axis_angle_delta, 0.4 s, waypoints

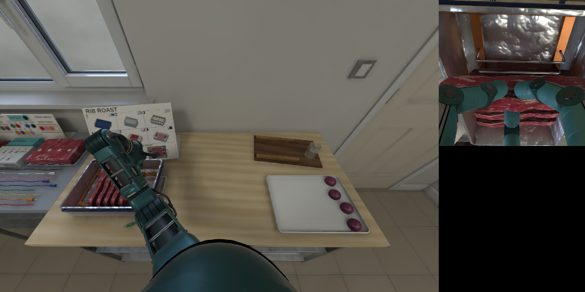R 490 356 138, 0 22 -98, -88 46 10, 18, tips 0 -14 150, 11 6 149, -22 13 153. Base. Head 0 47. Camera 110 0 699, 68 0 -73, 0 -100 0

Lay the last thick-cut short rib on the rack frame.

position: -0.3 -0.6 -1.7; rotation: 1.00 -0.01 -0.04 11.7; gripper: 0.4; thumb: 0.0 0.9 -0.4; index: -1.0 -0.6 -0.6; middle: 2.4 -1.3 -1.2
